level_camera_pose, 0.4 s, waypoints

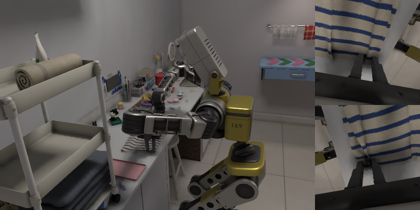R -23 718 1377, 1 100 0, -97 1 24, 20. L -74 717 1191, 0 100 1, 97 0 -24, 20. Base. Camera 1492, -2 37 93, 100 6 0
R494680594501600500403501524020 L481679548500600501597500476020 B500500500

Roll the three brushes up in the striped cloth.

R494679594500600500403500524023 L482679548500600501597500476020
